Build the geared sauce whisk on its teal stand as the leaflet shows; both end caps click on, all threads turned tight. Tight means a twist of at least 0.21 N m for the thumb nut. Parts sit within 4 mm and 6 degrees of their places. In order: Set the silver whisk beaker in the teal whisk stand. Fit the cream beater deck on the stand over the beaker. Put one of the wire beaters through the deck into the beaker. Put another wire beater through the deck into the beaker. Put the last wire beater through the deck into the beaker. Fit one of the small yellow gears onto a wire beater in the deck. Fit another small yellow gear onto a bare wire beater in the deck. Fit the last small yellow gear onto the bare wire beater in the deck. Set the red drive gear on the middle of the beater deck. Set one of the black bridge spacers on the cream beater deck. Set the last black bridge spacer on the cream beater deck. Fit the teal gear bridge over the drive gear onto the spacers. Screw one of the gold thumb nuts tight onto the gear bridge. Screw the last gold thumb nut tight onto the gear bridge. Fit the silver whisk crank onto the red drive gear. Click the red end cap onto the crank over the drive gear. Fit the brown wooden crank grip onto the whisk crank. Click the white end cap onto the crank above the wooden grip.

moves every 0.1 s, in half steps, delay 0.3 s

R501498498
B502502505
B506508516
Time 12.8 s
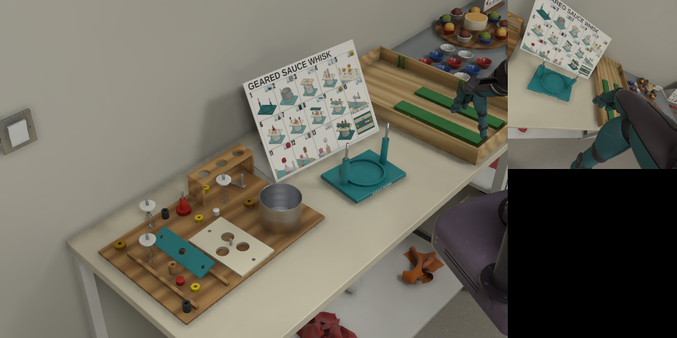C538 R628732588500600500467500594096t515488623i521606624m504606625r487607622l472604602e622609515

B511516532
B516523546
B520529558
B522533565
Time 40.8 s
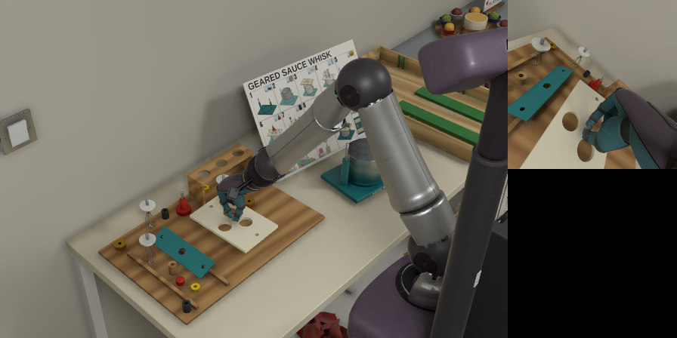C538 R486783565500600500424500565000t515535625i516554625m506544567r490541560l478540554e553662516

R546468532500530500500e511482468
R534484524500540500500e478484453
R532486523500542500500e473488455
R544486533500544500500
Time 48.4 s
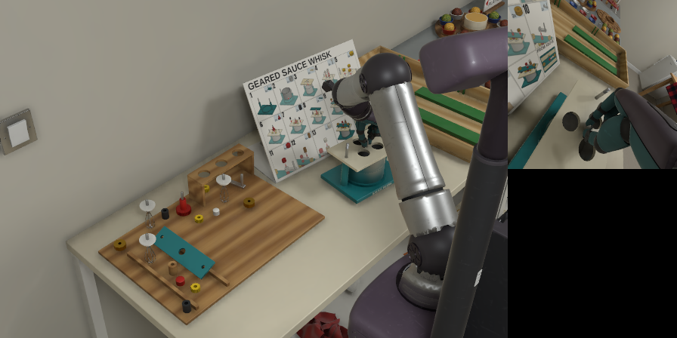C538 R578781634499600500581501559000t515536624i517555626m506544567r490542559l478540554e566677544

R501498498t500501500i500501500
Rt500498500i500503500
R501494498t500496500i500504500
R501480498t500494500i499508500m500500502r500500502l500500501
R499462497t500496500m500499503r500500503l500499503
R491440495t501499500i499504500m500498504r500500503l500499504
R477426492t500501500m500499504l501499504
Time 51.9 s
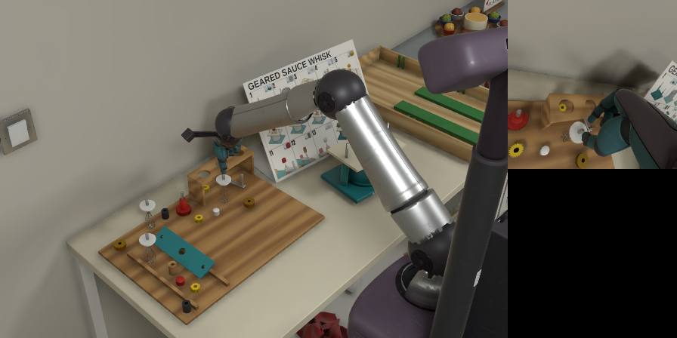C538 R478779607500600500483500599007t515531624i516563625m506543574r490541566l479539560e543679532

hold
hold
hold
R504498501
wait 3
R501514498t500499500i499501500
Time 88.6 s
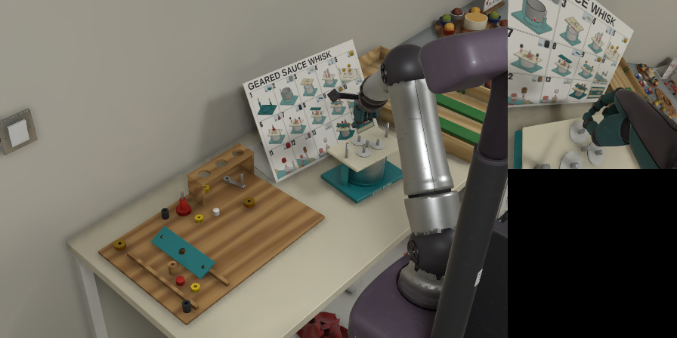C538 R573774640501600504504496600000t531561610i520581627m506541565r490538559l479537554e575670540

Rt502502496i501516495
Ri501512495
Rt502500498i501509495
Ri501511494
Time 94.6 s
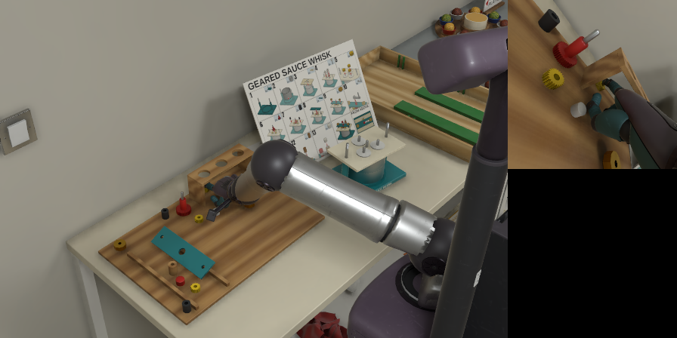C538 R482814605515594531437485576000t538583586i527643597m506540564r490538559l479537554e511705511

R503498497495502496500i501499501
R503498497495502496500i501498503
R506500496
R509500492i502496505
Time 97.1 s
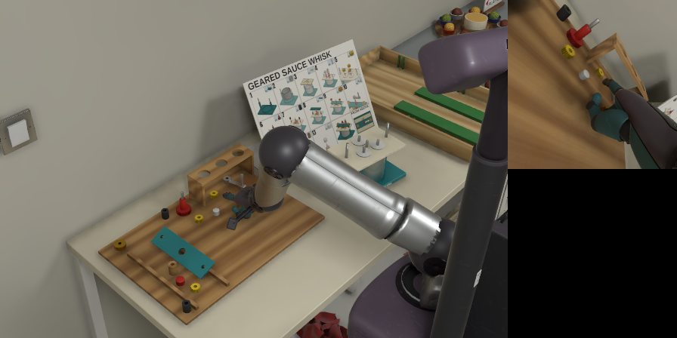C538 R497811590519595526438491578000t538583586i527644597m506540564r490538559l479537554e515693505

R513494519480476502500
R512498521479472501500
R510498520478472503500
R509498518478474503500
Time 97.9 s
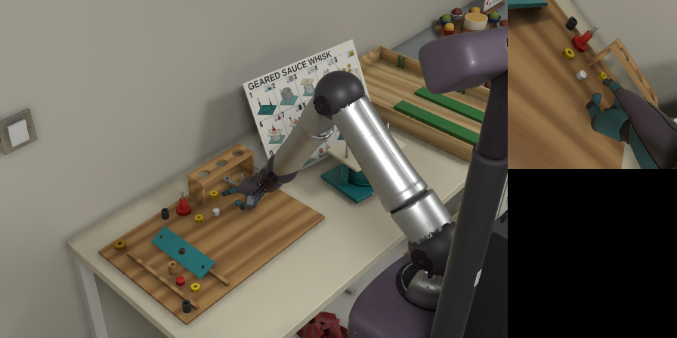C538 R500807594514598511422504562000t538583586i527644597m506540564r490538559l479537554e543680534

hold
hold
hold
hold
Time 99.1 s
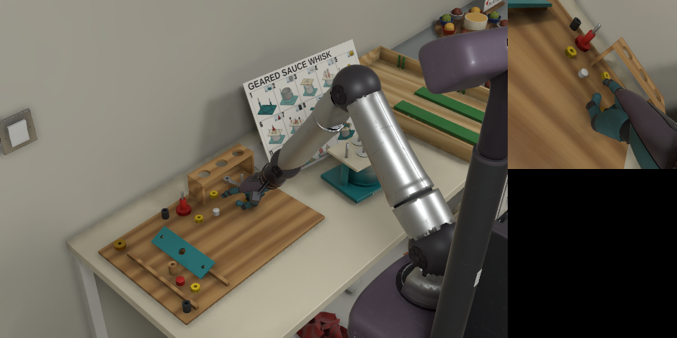C538 R500809595513599508419506558000t538583586i527644597m506540564r490538559l479537554e552682543

R456500530
R451502534
R456500530
R468498521501502498500
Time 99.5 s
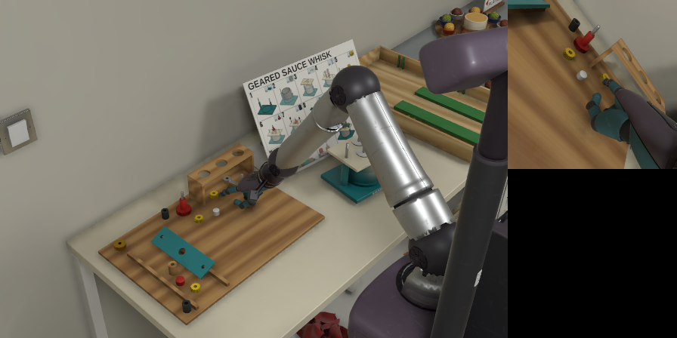C538 R497809597513599508418506558000t538583586i527644597m506540564r490538559l479537554e551685544

R484496511499502497500
R492494504497500495500
R500496500497500495500
R501496498497502495500
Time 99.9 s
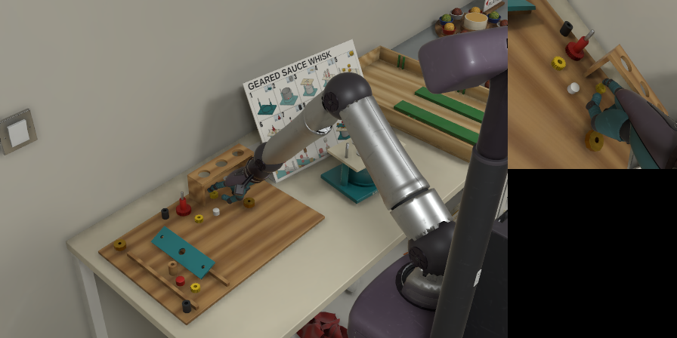C538 R490809602513599507419506558000t538583586i527644597m506540564r490538559l479537554e548688545

R501496498496502494500
R500496500496502494500
R502496501496500494500
R503496499496500494500
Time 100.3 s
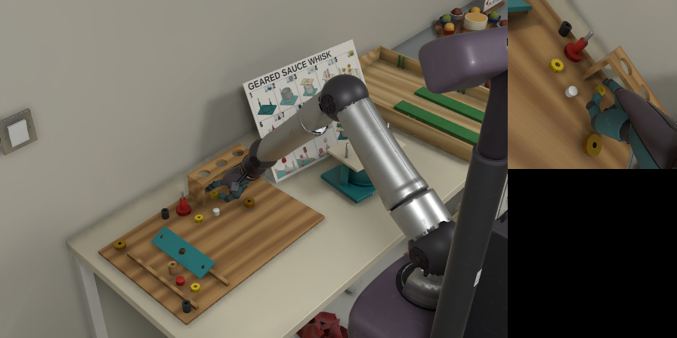C538 R489808603517598505420511558000t538583586i527644597m506540564r490538559l479537554e546689544

R501496498497502495500
R501496498497502495500
R501496498497502495500
R503496499496500494500
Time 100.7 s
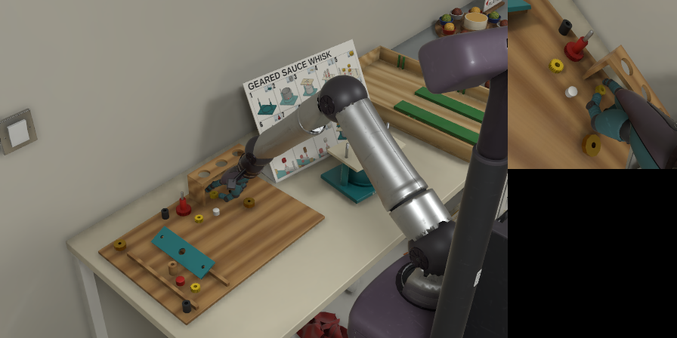C538 R489808603520598502420515558000t538583586i527644597m506540564r490538559l479537554e546689545

R503496499497500495500
R505498497497500497500
R508498494
R513498494
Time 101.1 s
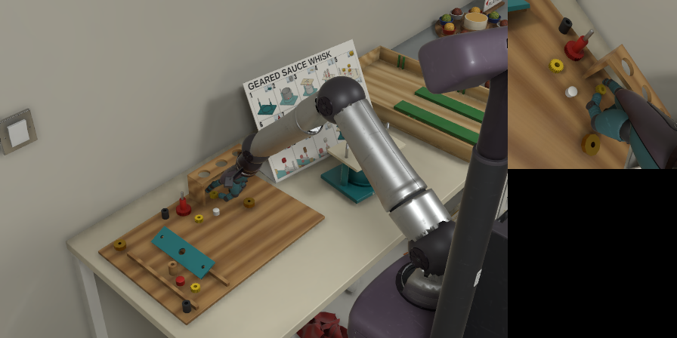C538 R489807603524597500421519559000t538583586i527644597m506540564r490538559l479537554e545690544

R522498490
R534498486
R544498483
R547498480
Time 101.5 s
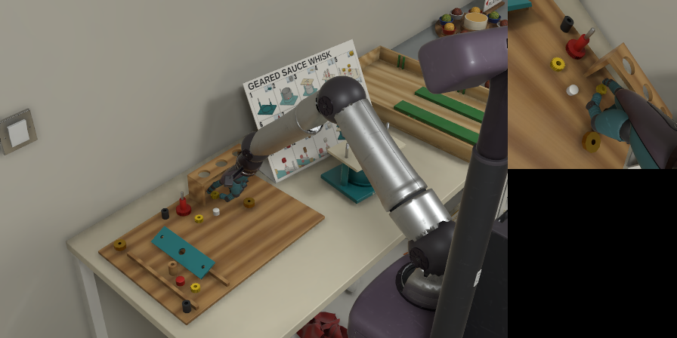C538 R490807602525597499422521559000t538583586i527644597m506540564r490538559l479537554e546689544

R544498481
R539496483
R525488489
R509478497
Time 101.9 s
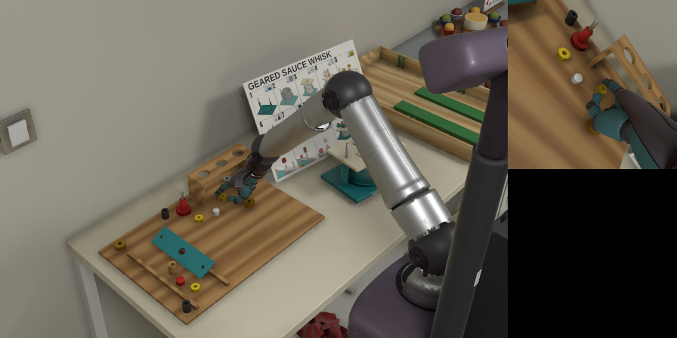C538 R497807599525597499422521559000t538583586i527644597m506540564r490538559l479537554e549685543

R500480500
hold
hold
hold
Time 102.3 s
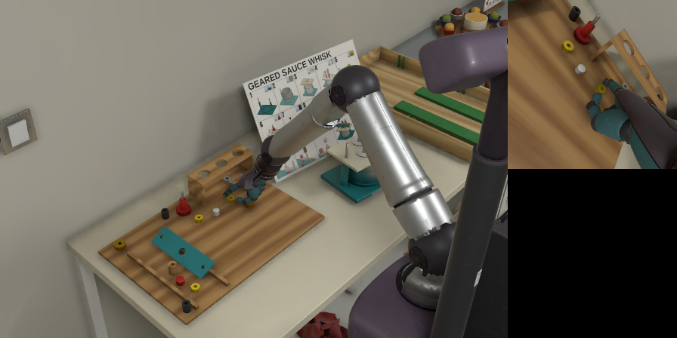C538 R501806597525597499422520559000t538583586i527644597m506540564r490538559l479537554e552682542

R500484500
R503472499502502501500
R504472499500506506500
R509484499499512515500
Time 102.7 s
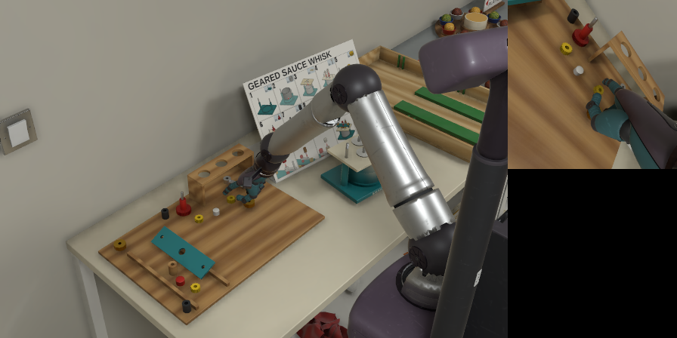C538 R501804597525597499422521559000t538583586i527644597m506540564r490538559l479537554e552681542

R515496501499518523500
R517502499499522527500
R519506500499524529500
R517510499499524529500
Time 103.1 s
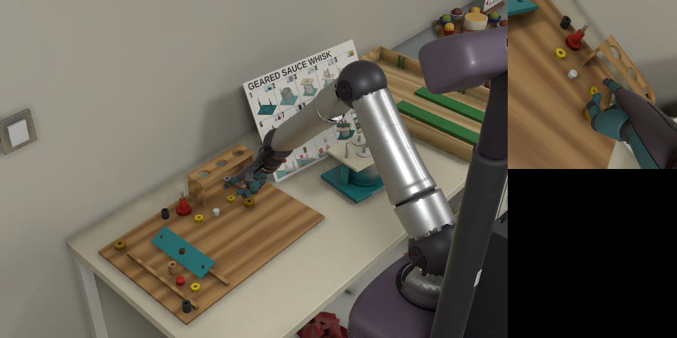C538 R502800597519598498424516562000t538583586i527644597m506540564r490538559l479537554e554679541

R517512499498524531500
R515516499499522529500
R513526498499518523500
R511538499501512517500
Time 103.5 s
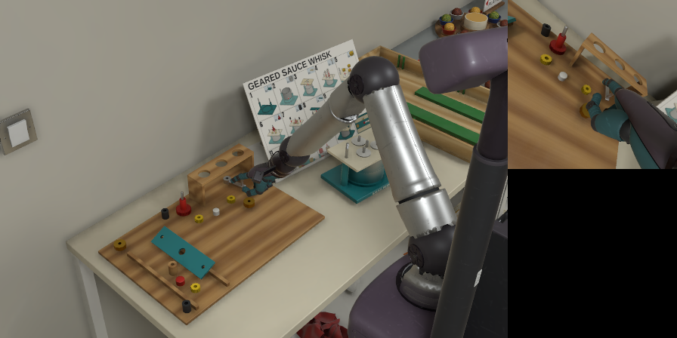C538 R504802597501600496432503573000t538583586i527644597m506540564r490538559l479537554e561678543

R507542498
R503538499
R501524498
hold
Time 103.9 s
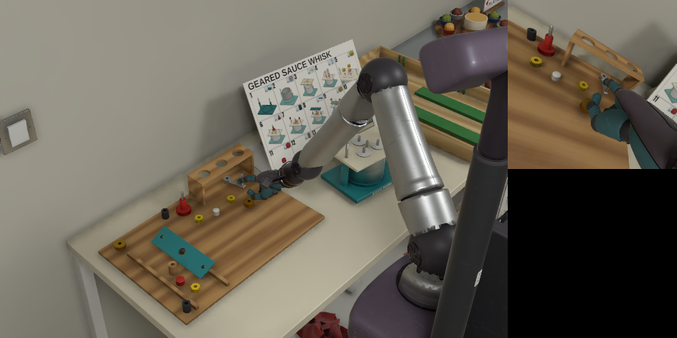C538 R505807597486599497440494580000t538583586i527644597m506540564r490538559l479537554e566682549

R503502499
hold
hold
R489498513
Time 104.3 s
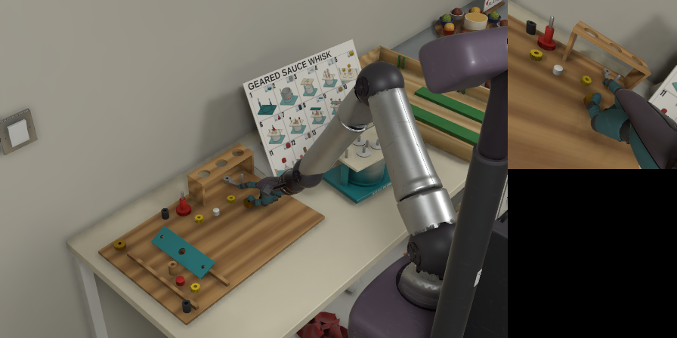C538 R505812597485599497441494580000t538583586i527644597m506540564r490538559l479537554e566686552

R478500529
R466502546
R460502552
R460500552
R467498544
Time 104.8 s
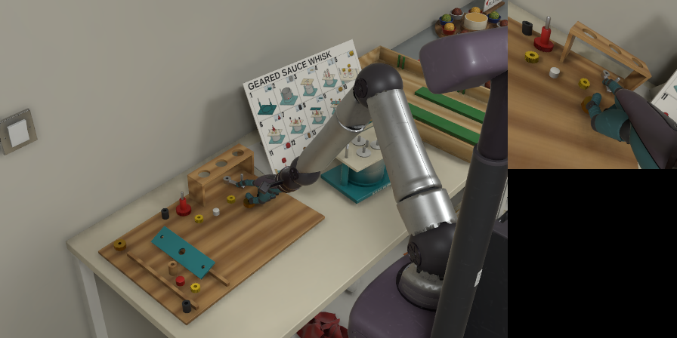C538 R503812600486599497441494580000t538583586i527644597m506540564r490538559l479537554e565687552

R479498531498500499500
R491498516496500499500
R497496508497500497500
R499496502495500496500
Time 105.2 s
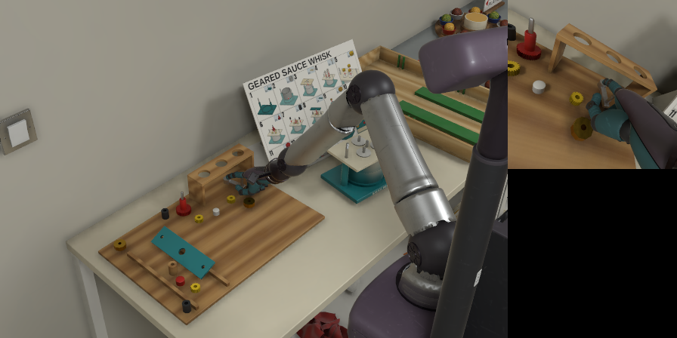C538 R496812610486599497441494580000t538583586i527644597m506540564r490538559l479537554e562692555

R501496498495500496500
R503496499495500496500
R503496499495500496500
R503496499495498496500
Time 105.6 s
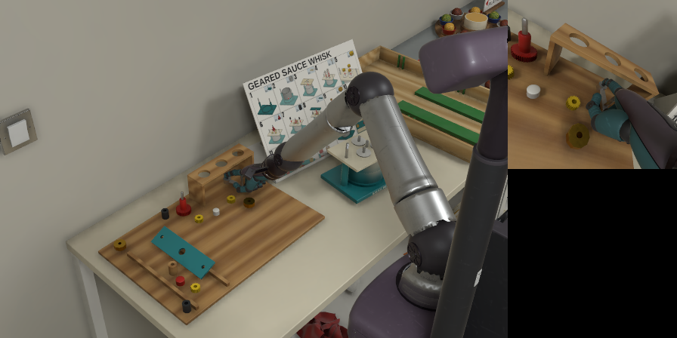C538 R495812611488599493440498580000t538583586i527644597m506540564r490538559l479537554e562694556

R501496498495498496500i500499501
R503498499493498496500
R503498499493500496500i500498503
R503498499493500496500
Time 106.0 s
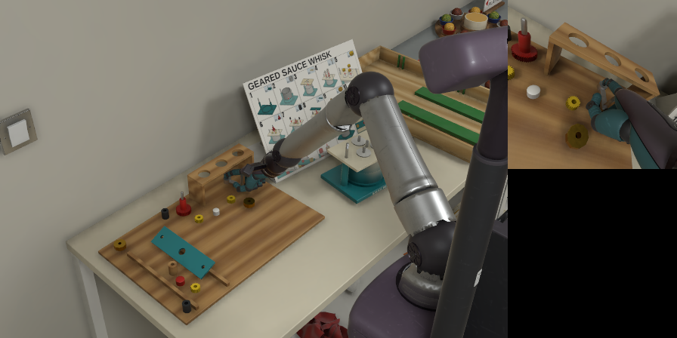C538 R495811611490599490440502580000t538583586i527644596m506540564r490538559l479537554e562694556

R506500496i499496505
R506500494i499495506
R511502491i498496505
R515502486i498498502
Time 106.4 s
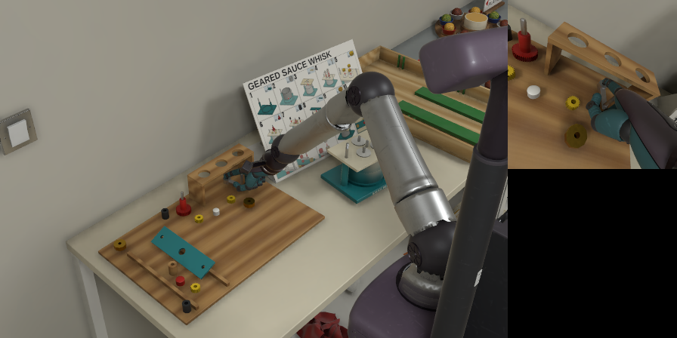C538 R496811611492599487440506580000t538583586i527645596m506540564r490538559l479537554e562694556

R527502475i498503496
R539502464i498504494
R549502455i499504494
R552500450i501504494
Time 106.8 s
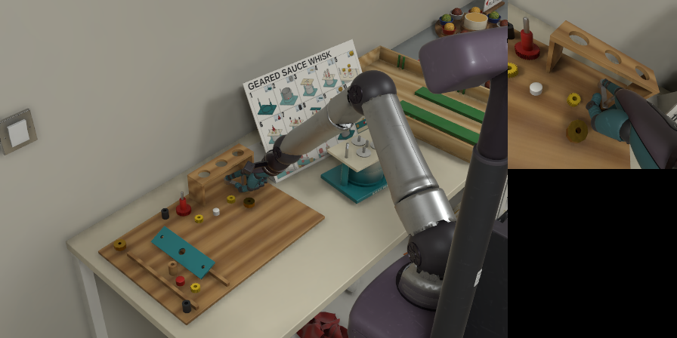C538 R497811609492599487440506580000t538583586i527644597m506540564r490538559l479537554e563693556

R555498449i503504494
R552498450i504504494
R546498456i502501498
R535496465i500498503
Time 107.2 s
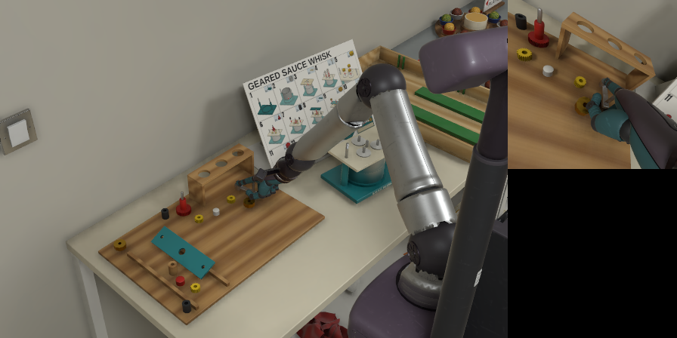C538 R507811600493599486440507580000t538583586i526648592m506540564r490538559l479537554e568687553

R521488482i498495507
R506478494i498495507
R500480500i499497504
Ri500498502
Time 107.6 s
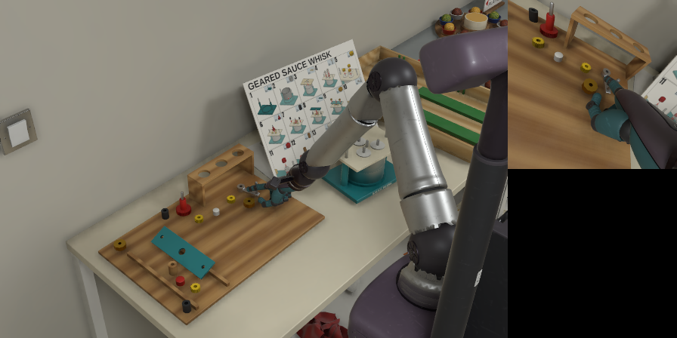C538 R513811594493599486440507580000t538583586i528648591m506540564r490538559l479537554e572683552

R500496500
hold
hold
R501486498
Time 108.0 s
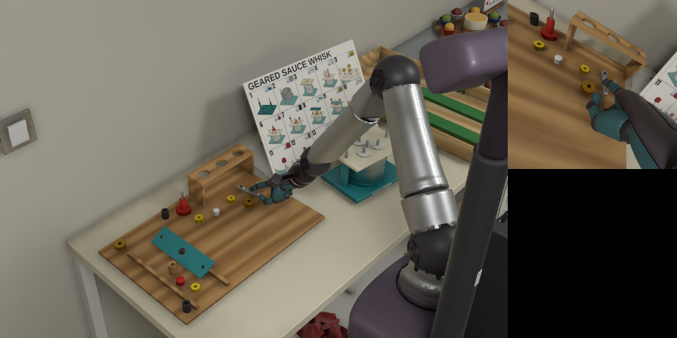C538 R513808594493599486440507580000t538583586i527643597m506540564r490538559l479537554e573681551

R501474498501500498500
R496472499503500492500
R492480499504500482500
R483490501506498475500
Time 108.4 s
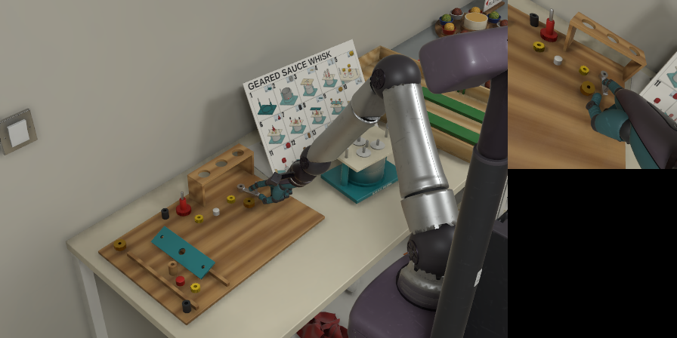C538 R513807594493599486440507580000t538583586i527643597m506540564r490538559l479537554e573681550

R480494502508498469500
R482496503508498469500
R484498503509500473500
R489502503506500481500
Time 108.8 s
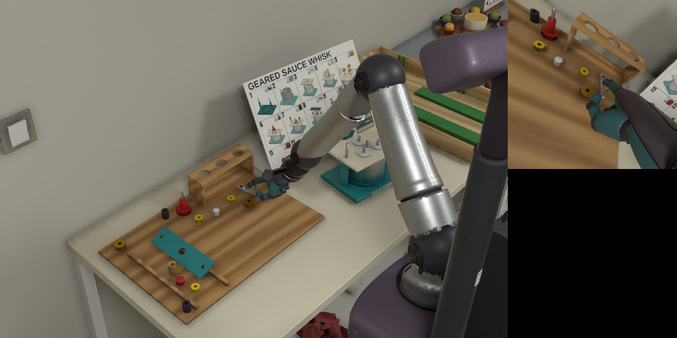C538 R512804594504599488440512579000t538583586i527643597m506540564r490538559l479537554e564677544

R493504502504500487500
R497504501503500491500
hold
hold
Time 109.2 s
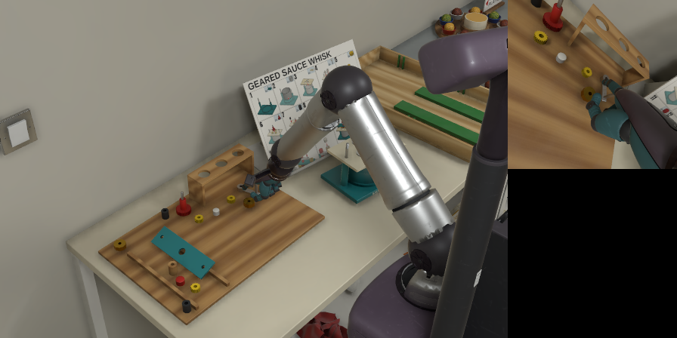C538 R509804595520598492443518580000t538583586i527643597m506540564r490538559l479537554e546677534

hold
hold
R492500512
R481502525
R471502537
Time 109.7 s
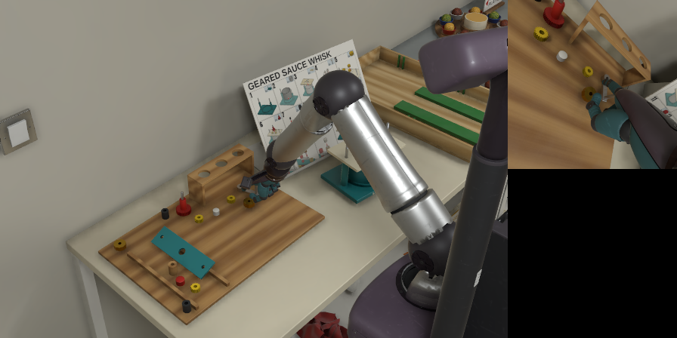C538 R509805595523597493443519580000t538583586i527643597m506540564r490538559l479537554e542679531

R470500541
R477498530498500499500
R488496517
R496496507496500499500
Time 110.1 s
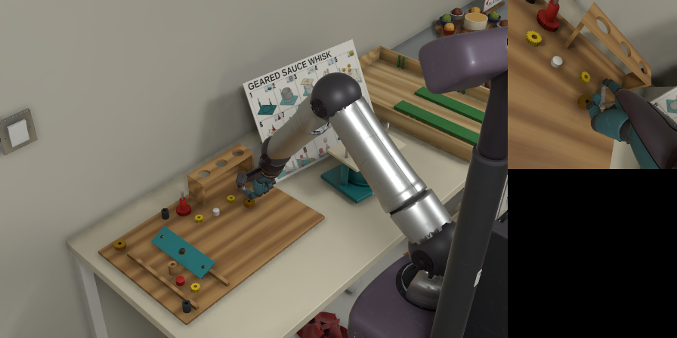C538 R505805600523597493443519580000t538583586i527643597m506540564r490538559l479537554e541681533

R497496501497502497500
R500496500495502496500
R500496500495502496500
R500496500495500496500
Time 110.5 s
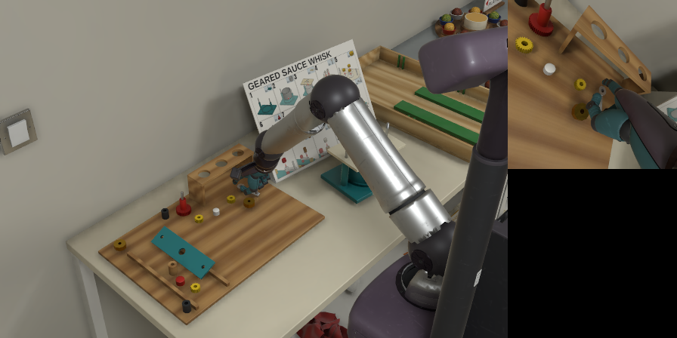C538 R503805603524597491443521580000t538583586i527643597m506540564r490538559l479537554e541684536

R500496500495500496500
R500496500495500496500
R500494500493502496500
hold
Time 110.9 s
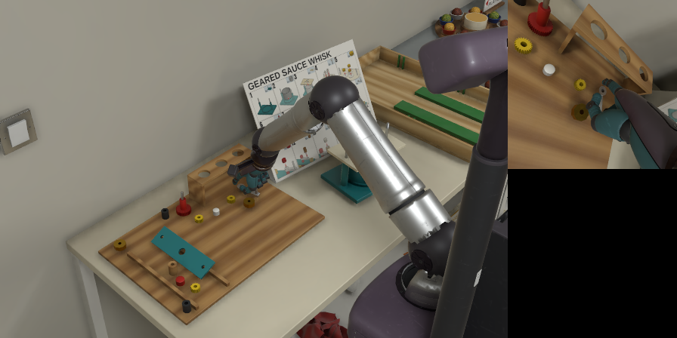C538 R503804603526596488445525579000t538583586i527643597m506540564r490538559l479537554e541685537

R502496501495502496500
R502494501495500496500
R500494500493500496500
R500494500495500496500
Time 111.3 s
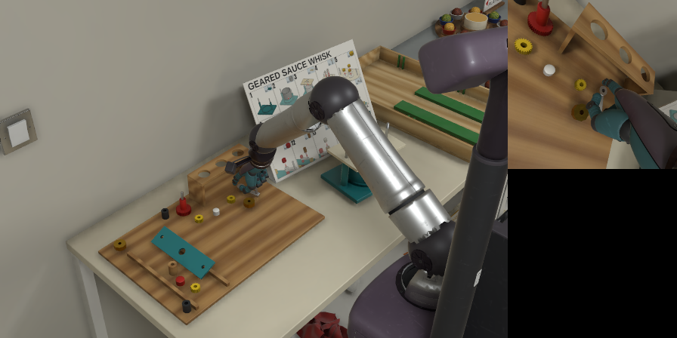C538 R502804603529595484446530579000t538583586i527643597m506540564r490538559l479537554e541685537

R500496500495502496500
R501496498495502496500
R503496499495502496500
R505498497
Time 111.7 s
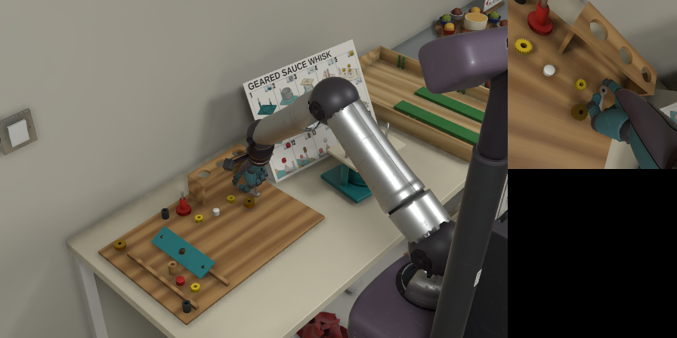C538 R502803603531593480447534578000t538583586i527643597m506540564r490538559l479537554e541686538

R509498497
R515498494
R520498492
R527500488
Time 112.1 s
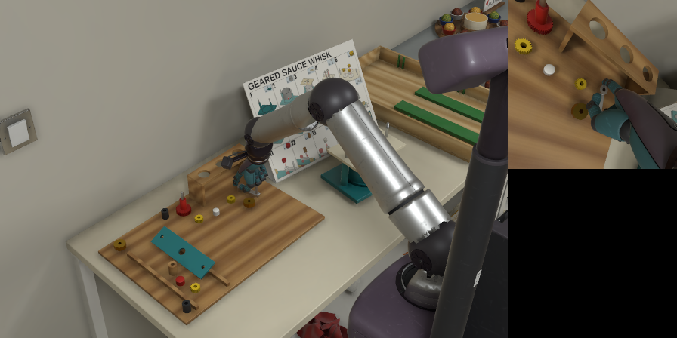C538 R503802603533592478449537577000t538583586i527643597m506540564r490538559l479537554e541687539

R532498487
R522486490
R509478497
R500480500
